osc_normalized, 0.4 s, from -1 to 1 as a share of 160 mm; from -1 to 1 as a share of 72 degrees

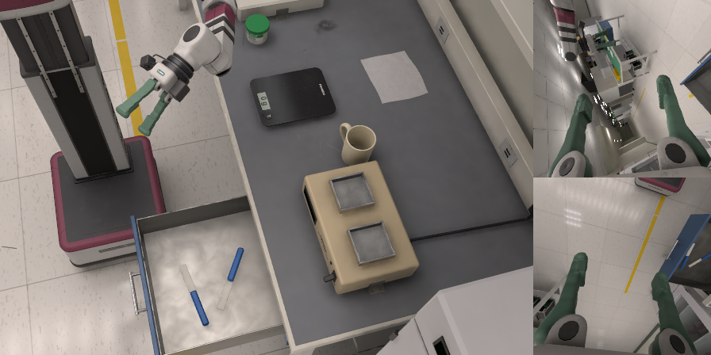R 562 -212 431, 0 0 -100, 0 100 0, 100. L 388 197 530, 54 -78 -32, -18 26 -95, 100. Camera 1093 244 1530, -45 16 -88, 26 96 4

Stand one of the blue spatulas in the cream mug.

[0.000, 0.000, 0.000, 0.000, 0.000, 0.000, -1.00, 0.609, 0.515, 0.115, -0.561, 0.015, 0.461, -1.00]
